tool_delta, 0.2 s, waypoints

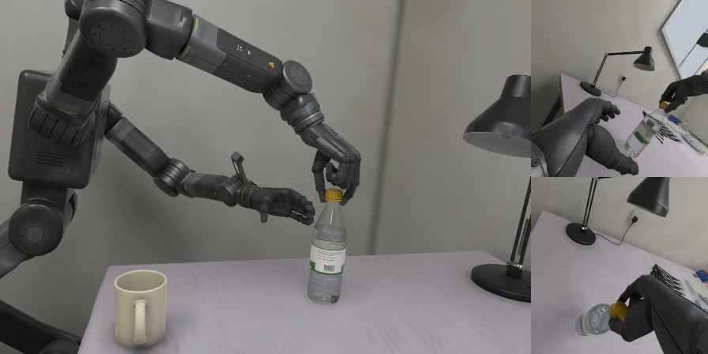R 141 196 789, 0 100 0, 94 0 -35, 11, tips 16 27 124, 15 62 125, 6 44 69, -9 40 61, -21 39 55. L 66 284 960, 16 20 -97, -97 20 -12, 89, tips 15 5 125, 21 -99 125, 4 -99 126, -12 -100 122, -27 -97 106. Camera 407, 1 21 98, 100 -6 0

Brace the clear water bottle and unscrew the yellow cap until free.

R529462475500500498489t502523492i504477491m500500496r500501496l500501497 L500501500500499500501t500500500i500500500m500499500r500500500l500500500
